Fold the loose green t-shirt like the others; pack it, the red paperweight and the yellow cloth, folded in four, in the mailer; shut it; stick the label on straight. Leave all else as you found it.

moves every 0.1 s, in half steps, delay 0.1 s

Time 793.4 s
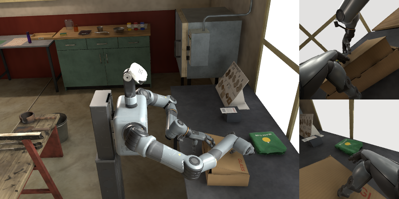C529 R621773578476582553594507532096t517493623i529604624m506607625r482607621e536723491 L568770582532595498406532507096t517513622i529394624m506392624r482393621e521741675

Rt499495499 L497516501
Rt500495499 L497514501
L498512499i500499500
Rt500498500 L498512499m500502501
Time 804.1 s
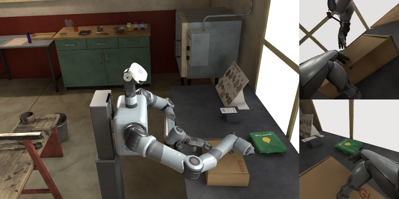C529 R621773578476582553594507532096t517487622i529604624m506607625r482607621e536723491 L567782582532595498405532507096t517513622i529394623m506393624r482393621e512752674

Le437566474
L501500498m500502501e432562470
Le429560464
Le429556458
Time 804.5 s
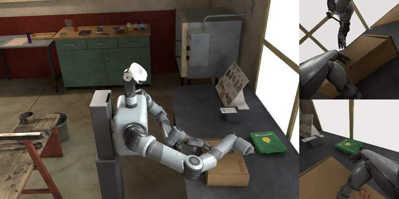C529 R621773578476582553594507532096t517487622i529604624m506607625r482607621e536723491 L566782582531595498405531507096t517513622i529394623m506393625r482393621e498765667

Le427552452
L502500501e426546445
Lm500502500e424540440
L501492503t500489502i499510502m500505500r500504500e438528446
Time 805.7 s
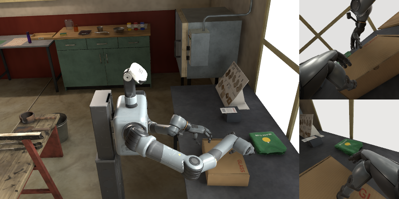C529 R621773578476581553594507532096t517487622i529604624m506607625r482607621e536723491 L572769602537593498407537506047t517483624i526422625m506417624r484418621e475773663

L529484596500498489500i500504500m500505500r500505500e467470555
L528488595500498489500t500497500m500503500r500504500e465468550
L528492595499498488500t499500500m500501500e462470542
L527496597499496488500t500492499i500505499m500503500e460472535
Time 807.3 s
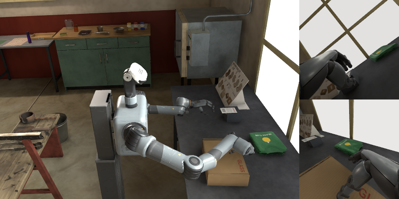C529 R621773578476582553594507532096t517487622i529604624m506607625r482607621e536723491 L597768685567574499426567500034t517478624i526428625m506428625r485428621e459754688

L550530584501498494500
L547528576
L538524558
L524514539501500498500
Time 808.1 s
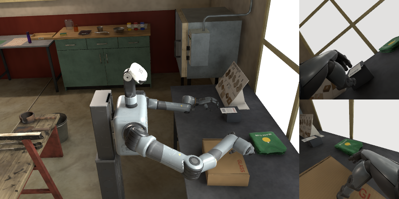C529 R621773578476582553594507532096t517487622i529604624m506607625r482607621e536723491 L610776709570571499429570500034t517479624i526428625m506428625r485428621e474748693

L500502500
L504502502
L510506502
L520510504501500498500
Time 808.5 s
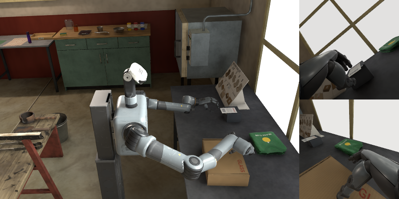C529 R621773578476582553594507532096t517487622i529604624m506607625r482607621e536723491 L611776709570571499429570500034t517479624i526428625m506428625r485428621e475749693

L531516505
L539518506
L541516505503498499500
L540510504
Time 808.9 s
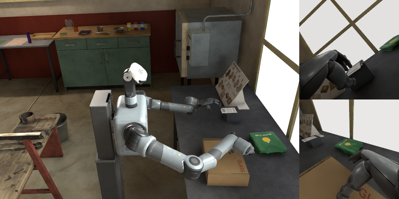C529 R621773578476582553594507532096t517487622i529604624m506607625r482607621e536723491 L617779710571571499429571500034t517479624i526428625m506428625r485428621e481749692

L532506501
L522500501
L509500500
hold
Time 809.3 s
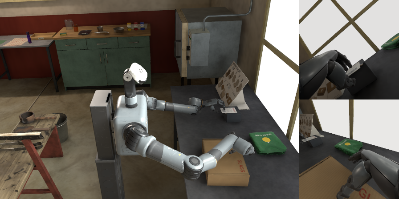C529 R621773578476582553594507532096t517487622i529604624m506607625r482607621e536723491 L624781710571571500429571501034t517479624i526428625m506428625r485428621e489749689

hold
L503498499
L507500499
L513500499497500501500
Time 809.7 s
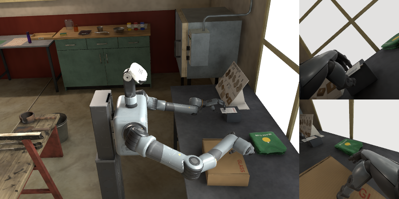C529 R621773578476582553594507532096t517487622i529604624m506607624r482607621e536723491 L625781710571571501429571501034t517479624i526428625m506428625r485428621e490749689

L515498500
L513496501
L508498501500502500500
hold
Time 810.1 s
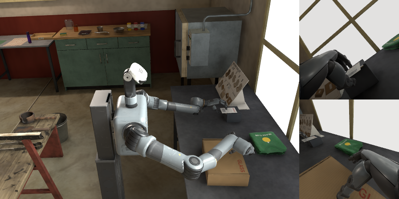C529 R621773578476582553594507532096t517487622i529604624m506607625r482607621e536723491 L627781710571571499429571500034t517479624i526428625m506428625r485428621e493748689

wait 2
L501500498
Lt500497500i500503500m500503500r500503500
L501500498t500495500i500505500m500505500r500505500
L501502498502498501500i500505500m500505500r500505500
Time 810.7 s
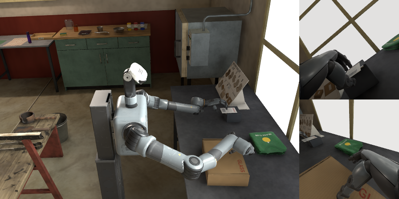C529 R621773578476582553594507532096t517487622i529604624m506607625r482607621e536723491 L628780710571571499429571500031t517477624i526430625m506430625r485429621e494748689

L501500498t500496500i500505500m500505500r500505500
Lt500496500i500505500m500505500r500505500
Lt500496500i500505500m500505500r500505500
L498498499t500496500i500505500m500505500r500505500
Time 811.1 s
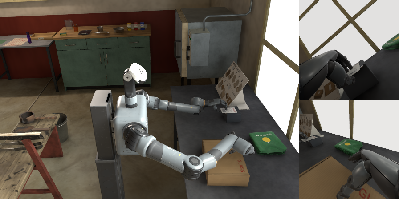C529 R621773578476582553594507532096t517487622i529604624m506607624r482607621e536723491 L628781710570571500429570500021t517472624i525435625m506435625r486435621e494748689

L498496499t500496500i500505500m500505500r500505500
L500496500t500496500i499505500m500505500r500505500
Lt500495500i499506500m500505500r500505500
L500498500t500495500i499506500m500505500r500505500
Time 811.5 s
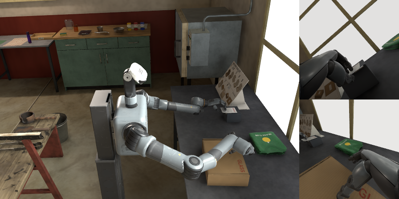C529 R621773578476582553594507532096t517487622i529604624m506607625r482607621e536723491 L628780710570571500429570500010t517468624i525441625m506442625r486441621e493748689

L500496500t500495500i499506500m500505500r500505500
Lt500495500i500502500m500504500r500504500
Lt500497499i500504498m500501499r501506500
Lt501492497i499507497m500502498
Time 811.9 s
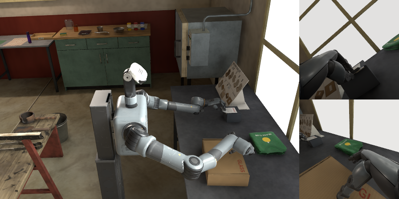C529 R621773578476582553594507532096t517487622i529604624m506607625r482607621e536723491 L628779710570571500429570500000t517463624i524446626m506446626r487448621e493748689

Lt501486494i499510496m500504497r500503499
Lt502485494r500504498
Lt502485494m500504498
Lt502486495i499509496
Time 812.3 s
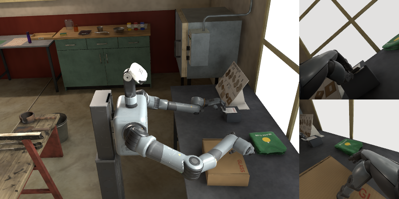C529 R621773577476582553594507532096t517487622i529604624m506607625r482607621e536723491 L628779710571571500429571500000t517461623i524448625m506447624r487449621e493748689

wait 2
L498500499
L500496500498500499500
L502492501
L502488501
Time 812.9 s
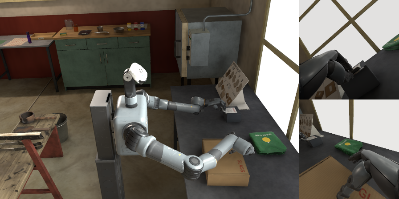C529 R621773578476582553594507532096t517487622i529604624m506607625r482607621e536723491 L628779710571571500429571500000t517461623i524448624m506447624r487449621e493748689

L502488501
L504488502
L504488502
L504488502
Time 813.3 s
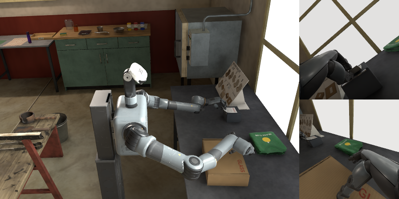C529 R621773578476582553594507532096t517487622i529604624m506607624r482607621e536723491 L629777710571571500429571500000t517460623i524448624m506447624r487452620e494747690

L504490502
L506490501
L506490501
L506490501
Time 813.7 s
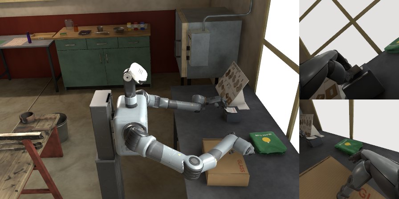C529 R621773578476582553594507532096t517487622i529604624m506607625r482607621e536723491 L630774710571570500430571500000t517460622i524448624m506447624r487453620e495745690

L506492501
L506490501
L505490498
L505490498
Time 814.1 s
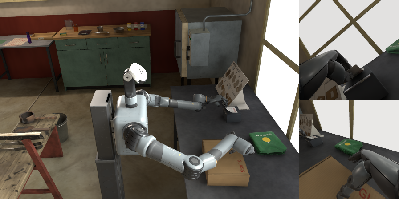C529 R621773578476582553594507532096t517487622i529604624m506607625r482607621e536723491 L631773710571571500429571500000t517460622i524448624m506447624r487453620e496744691

L506490501
L506490501
L506490501
L506490501
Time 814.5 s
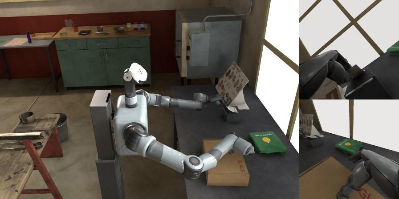C529 R621773578476582553594507532096t517487622i529604624m506607625r482607621e536723491 L633770710571571500429571500000t517460622i524448624m506447624r487453620e497743691

L504492500
hold
hold
hold
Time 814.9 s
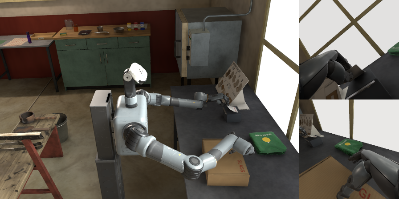C529 R621773578476582553594507532096t517487622i529604624m506607625r482607621e536723491 L634769710571571500429571500000t517460622i524448624m506447624r487453620e498742691

R499494497 L503484499500502500500
R499488497 L507468499
R501482494 L511448496
R500478491 L510440487
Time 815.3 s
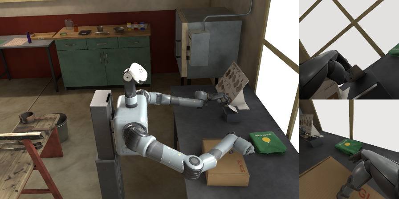C529 R621771577476582553594507532096t517487622i529604624m506607625r482607621e535722490 L635765710571571499429571501000t517460622i524448624m506447624r487453620e498738693

R498478484 L502444466
R499480478 L489460445
R501484474 L481476435
R501486474 L478484431
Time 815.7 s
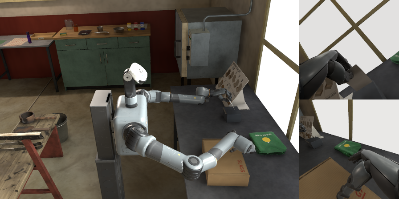C529 R621767574476581553594507532096t517487622i529604624m506607625r482607621e535720488 L635755703571571499429571501000t517460622i524448624m506447624r487453620e496738694

R502490477 L477490429
R502492477 L478490431
R502492481 L476492430e482526487
R500494485 L476494430e483524488
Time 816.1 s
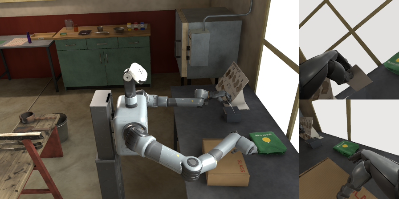C529 R621765568476581553594507532096t517487622i529604624m506607625r482607621e533719485 L630752687571571499429571500000t517460622i524448624m506447624r487453620e490748690

R500494485 L474496430500502500500e485528485
R500496485 L474498430500504500500e486530483
R501496487 L476498430
R500500489 L475500432500502500500
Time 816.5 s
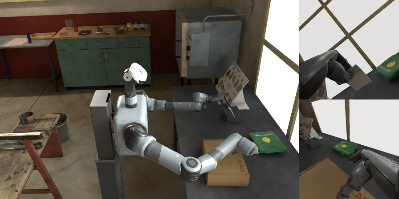C529 R622764566476581553594507532096t517487622i529604624m506607625r482607621e533719484 L625751673571571499429571501000t517460622i524448624m506447624r487453620e488752688

R501498487 L474498431500504500500
R499498487 L474500431
R499498487e500492496 L474500430
R500498489 L474500430500502500500
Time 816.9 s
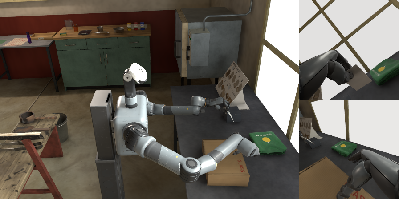C529 R622763563476581553594507532096t517487622i529604624m506607625r482607621e532719483 L620751659571571497429571503000t517460622i524448624m506447624r487453620e486758683

R500498489 L475500432
R500500489 L474502431500504500500
R500498489 L474500431
R500498489498500499500 L476500430e500518476
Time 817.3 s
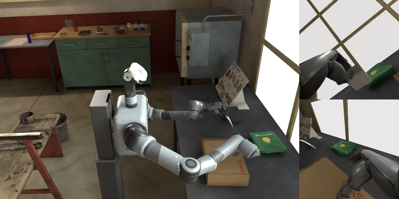C529 R622763561476581553594507532096t517487622i529604624m506607625r482607621e531718482 L614751644571571496429571504000t517460622i524448624m506447624r487453620e484764676

R500498491 L476500430500502500500e502518475
R500500491 L476500430500504500500
R501500494 L476500430
R501498494 L478500431
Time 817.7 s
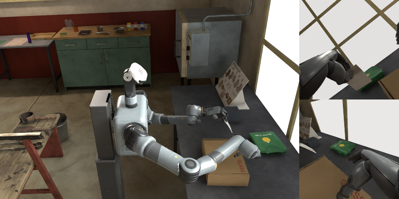C529 R622763558476582552594507532096t517487622i529604624m506607625r482607621e531718481 L609752629571571495430571505000t517460622i524448624m506447624r487453620e484768670

R500498496 L479502429
L479502429
L481502430e506514461
L481502430e508512462
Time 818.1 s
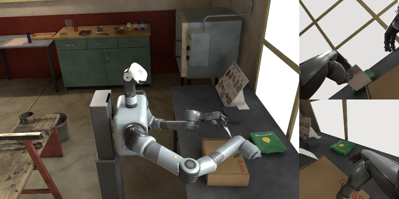C529 R622763558476582552594507532096t517487622i529604624m506607625r482607621e531718481 L605752613570571495429571506000t517460622i524448624m506447624r487453620e485772661

R500500500 L481504430e507512459
L481504430e508512458
L481502430e508510458
L482502428e509508456
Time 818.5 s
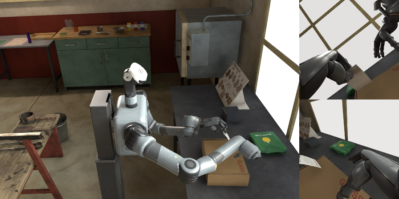C529 R622763557476582552594507532096t517487622i529604624m506607625r482607621e531718481 L600753596570571495429571506000t517460622i524448624m506447624r487453620e487776650

L482502428t503489496m500504498e509506456
L481502430498500499500e517500472
L483504444e526494492
L488502462e521496496
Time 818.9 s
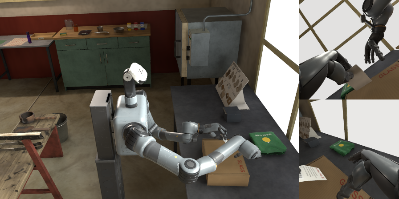C529 R622763557476582552594507532096t517487622i529604624m506607625r482607621e531718481 L597753583571571495430571505000t517460623i524448624m506447624r487453620e489776644

L495502482
L498500495
hold
hold
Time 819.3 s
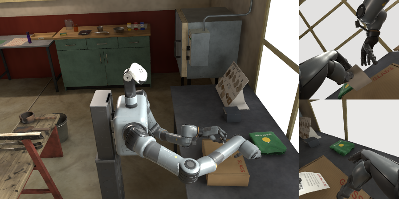C529 R622763557476582552594507532096t517487622i529604624m506607625r482607621e531718481 L595754578571570495430571505000t517460623i524448624m506447624r487453620e492776643

L503502499
L508504497
L511506494500498500500
L513510495
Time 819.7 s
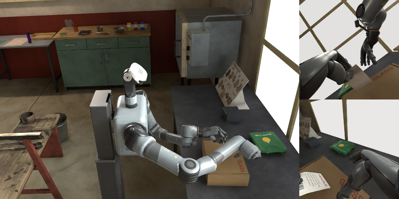C529 R622763557476582552594507532096t517487622i529604624m506607625r482607621e531718481 L596754577571571495430571505000t517460623i524448624m506447624r487453620e493776642

L514510493502498501500e513494499
L513510495e520492504
L511508496500498500500e520492509
L508506497e517492510
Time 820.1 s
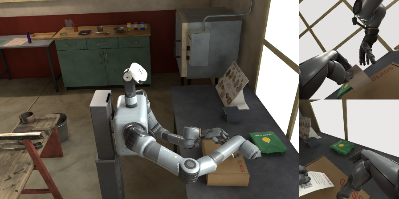C529 R622763557476582552594507532096t517487622i529604624m506607625r482607621e531718481 L599757576570571496429570504000t517460623i524448624m506447624r487453620e496774643

Le513494506
L500502500
hold
L500500500
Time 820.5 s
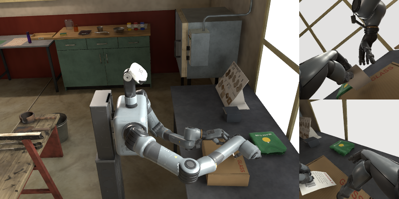C529 R622763557476582552594507532096t517487622i529604624m506607625r482607621e531718481 L600757575571571497429571504000t517460623i524448624m506447624r487453620e498774644

hold
L500502500
L500506500
L497510501
